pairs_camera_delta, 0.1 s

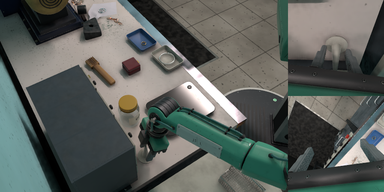R 176 -573 1163, 2 60 80, -22 78 -58, 110. L 8 184 935, -23 66 71, 36 74 -57, 44. Camera 893, -2 -60 -80

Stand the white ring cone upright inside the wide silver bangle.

R: position x=+0 y=+0 z=+0 | L: position x=+0 y=+0 z=+0 grip=-40
